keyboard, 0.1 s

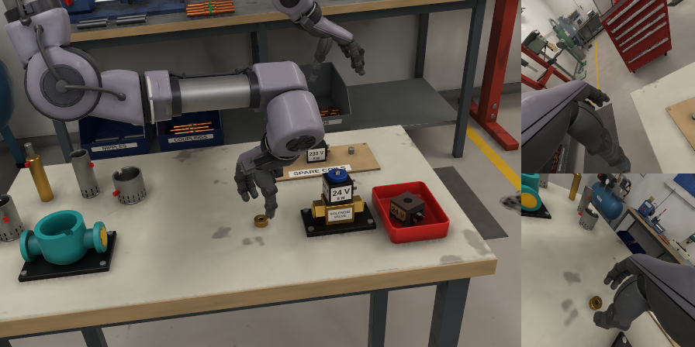R -45 540 753, 0 100 0, -54 0 84, 51, tips 15 13 124, 24 80 125, 5 80 125, -11 40 66, -27 38 59. L 138 455 1118, 0 100 0, -95 0 -30, 96, tips 15 12 123, 26 -105 124, 5 -106 125, -16 -106 122, -40 -102 103. Camera 589, -4 54 84, 100 8 0

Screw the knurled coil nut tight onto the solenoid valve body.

R> f5 x2 thumb 0 2 0 index 0 -1 0 middle 0 -2 0
